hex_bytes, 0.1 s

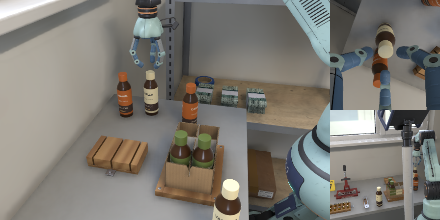R -54 349 851, 0 100 -1, -23 -1 -97, 42, tips 0 -29 147, 25 14 147, -25 15 146. Base. Camera 1399, -1 54 84, 100 1 0

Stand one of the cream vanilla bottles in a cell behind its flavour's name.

801804839800800800B3E800800800800800800800800800800800800
